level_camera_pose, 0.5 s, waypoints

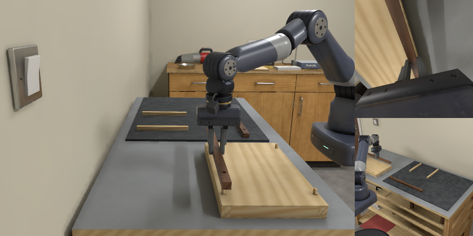R 109 324 849, 0 100 0, -100 0 0, 19. Base. Camera 409, 0 27 96, 100 -1 0
R527581462500600500400500500019 B500500500

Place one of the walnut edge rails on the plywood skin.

R527584462500600500400500500000
